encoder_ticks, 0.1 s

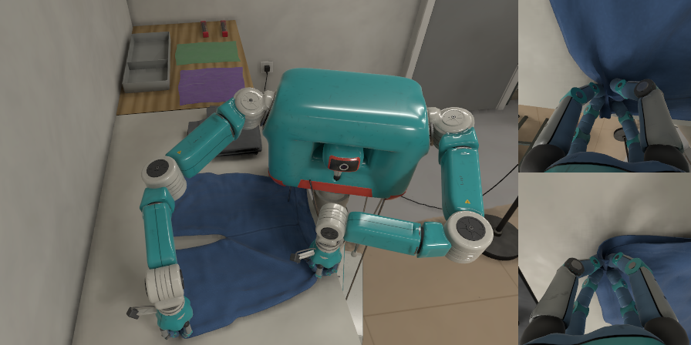R joints 67 49 -58 64 -102 88 52, 582 -343 17, 0 0 -100, -90 44 0, 10, tips 0 -11 125, 11 0 125, 0 13 125, -12 0 125. L joints 80 19 -77 101 -102 87 -8, 352 -15 15, -1 -1 -100, -25 -97 1, 13, tips 0 18 124, 8 0 124, 0 -9 124, -23 0 123. Torso joints 363. Base. Camera 959 -75 946, -71 -13 -69, -19 98 0
2812,2604,1390,2774,885,3047,2644,10,0,-11,125,11,0,125,0,13,125,-12,0,125,2959,2267,1175,3194,885,3040,1959,13,0,18,124,8,0,124,0,-9,124,-23,0,123,363,0,0,2048

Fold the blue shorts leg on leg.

2812,2602,1389,2771,884,3045,2642,0,0,-9,123,9,0,124,0,10,124,-3,0,123,2957,2267,1171,3193,880,3039,1958,0,0,17,123,0,0,125,0,-1,125,-24,0,123,363,0,0,2048
